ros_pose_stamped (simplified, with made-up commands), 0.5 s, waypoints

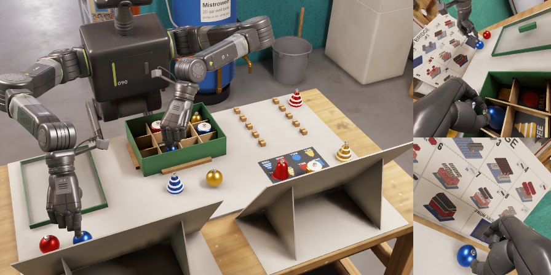R 747 -308 963, 5 -1 -100, 98 -17 5, 23, tips 15 20 124, 15 73 125, 6 43 74, -10 40 66, -21 39 60. L 531 3 957, 3 -4 -100, -71 70 -5, 0, tips 15 -36 125, 16 -58 126, 7 -45 62, -10 -42 56, -22 -41 51. Base. Camera 1575 -297 1852, -72 28 -63, 37 93 -1
right_pose: {position: {x: 0.7468, y: -0.3081, z: 0.9628}, orientation: {x: 0.765, y: 0.644, z: 0.014, w: 0.018}}
right_gripper: {position: 0.0231}
right_thumb: {thumb_x: 0.0153, thumb_y: 0.0203, thumb_z: 0.1242}
right_index: {index_x: 0.0149, index_y: 0.0735, index_z: 0.1251}
right_middle: {middle_x: 0.0061, middle_y: 0.0435, middle_z: 0.0740}
right_ring: {ring_x: -0.0097, ring_y: 0.0404, ring_z: 0.0658}
right_little: {little_x: -0.0212, little_y: 0.0392, little_z: 0.0597}
left_pose: {position: {x: 0.5312, y: 0.0027, z: 0.9567}, orientation: {x: -0.384, y: 0.923, z: -0.024, w: 0.006}}
left_gripper: {position: 0.0005}
left_thumb: {thumb_x: 0.0148, thumb_y: -0.0360, thumb_z: 0.1246}
left_index: {index_x: 0.0157, index_y: -0.0578, index_z: 0.1260}
left_middle: {middle_x: 0.0067, middle_y: -0.0452, middle_z: 0.0623}
left_ring: {ring_x: -0.0097, ring_y: -0.0421, ring_z: 0.0562}
left_little: {little_x: -0.0219, little_y: -0.0414, little_z: 0.0508}
base: {forward: 0.0000, left: 0.0000, turn_left: 0.000}

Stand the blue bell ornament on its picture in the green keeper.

right_pose: {position: {x: 0.7462, y: -0.3086, z: 0.9621}, orientation: {x: 0.765, y: 0.644, z: 0.014, w: 0.018}}
right_gripper: {position: 0.0235}
right_thumb: {thumb_x: 0.0153, thumb_y: 0.0205, thumb_z: 0.1242}
right_index: {index_x: 0.0148, index_y: 0.0733, index_z: 0.1248}
right_middle: {middle_x: 0.0057, middle_y: 0.0431, middle_z: 0.0737}
right_ring: {ring_x: -0.0098, ring_y: 0.0403, ring_z: 0.0653}
right_little: {little_x: -0.0206, little_y: 0.0394, little_z: 0.0591}
left_pose: {position: {x: 0.5309, y: 0.0025, z: 0.9429}, orientation: {x: -0.389, y: 0.921, z: -0.021, w: 0.006}}
left_gripper: {position: 0.0000}
left_thumb: {thumb_x: 0.0157, thumb_y: -0.0454, thumb_z: 0.1215}
left_index: {index_x: 0.0169, index_y: -0.0478, index_z: 0.1228}
left_middle: {middle_x: 0.0067, middle_y: -0.0452, middle_z: 0.0621}
left_ring: {ring_x: -0.0098, ring_y: -0.0423, ring_z: 0.0560}
left_little: {little_x: -0.0213, little_y: -0.0406, little_z: 0.0514}
base: {forward: 0.0004, left: 0.0005, turn_left: 0.000}
